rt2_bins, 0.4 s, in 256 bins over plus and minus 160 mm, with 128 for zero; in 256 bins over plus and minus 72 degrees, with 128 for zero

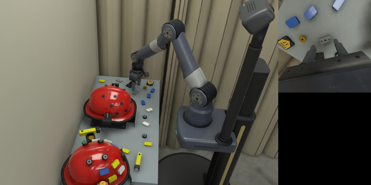R 427 -285 54, 1 0 -100, 43 90 0, 58. Base. Camera 362 1166 1125, 2 -79 -61, -100 -7 5

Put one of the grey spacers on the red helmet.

0 130 129 104 128 128 128 120 128 128 128
